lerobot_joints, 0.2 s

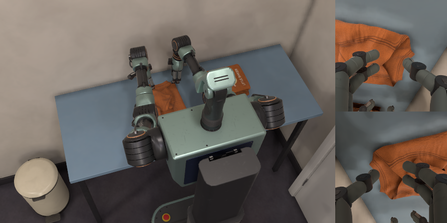R joints 46 -14 54 -2 -99 -161, 632 -73 96, -1 14 -99, -99 16 3, 34, tips 0 -26 146, 12 25 147, -12 25 147. L joints 45 -15 55 -3 -100 -161, 628 67 96, 0 -14 -99, 99 16 -2, 34, tips 0 26 146, 12 -25 147, -12 -25 147. Torso joints 746. Base. Camera -508 336 1616, 52 -17 -84, -30 -95 1
{"right_j1.pos": 46.2, "right_j2.pos": -14.4, "right_j3.pos": 53.8, "right_j4.pos": -2.2, "right_j5.pos": -99.5, "right_j6.pos": -160.8, "right_grip.pos": 27, "right_thumb_x.pos": 0.0, "right_thumb_y.pos": -26.0, "right_thumb_z.pos": 145.6, "right_index_x.pos": 11.5, "right_index_y.pos": 24.9, "right_index_z.pos": 146.9, "right_middle_x.pos": -11.5, "right_middle_y.pos": 24.6, "right_middle_z.pos": 147.0, "left_j1.pos": 45.3, "left_j2.pos": -15.3, "left_j3.pos": 55.2, "left_j4.pos": -3.1, "left_j5.pos": -99.7, "left_j6.pos": -160.6, "left_grip.pos": 27, "left_thumb_x.pos": 0.0, "left_thumb_y.pos": 26.1, "left_thumb_z.pos": 145.6, "left_index_x.pos": 11.5, "left_index_y.pos": -25.1, "left_index_z.pos": 146.9, "left_middle_x.pos": -11.5, "left_middle_y.pos": -25.1, "left_middle_z.pos": 146.7, "t1.pos": 746.0, "forward.pos": 0.0, "left.pos": 0.0, "turn_left.pos": 0.0}

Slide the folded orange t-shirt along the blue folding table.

{"right_j1.pos": 45.7, "right_j2.pos": -14.5, "right_j3.pos": 54.8, "right_j4.pos": -2.4, "right_j5.pos": -99.9, "right_j6.pos": -160.9, "right_grip.pos": 27, "right_thumb_x.pos": 0.0, "right_thumb_y.pos": -25.3, "right_thumb_z.pos": 145.5, "right_index_x.pos": 11.5, "right_index_y.pos": 25.0, "right_index_z.pos": 146.9, "right_middle_x.pos": -11.5, "right_middle_y.pos": 24.7, "right_middle_z.pos": 147.0, "left_j1.pos": 44.8, "left_j2.pos": -15.5, "left_j3.pos": 56.2, "left_j4.pos": -3.3, "left_j5.pos": -100.2, "left_j6.pos": -160.6, "left_grip.pos": 27, "left_thumb_x.pos": 0.0, "left_thumb_y.pos": 25.3, "left_thumb_z.pos": 145.5, "left_index_x.pos": 11.5, "left_index_y.pos": -24.6, "left_index_z.pos": 146.8, "left_middle_x.pos": -11.5, "left_middle_y.pos": -24.6, "left_middle_z.pos": 146.6, "t1.pos": 746.0, "forward.pos": 16.9, "left.pos": 0.4, "turn_left.pos": 0.0}
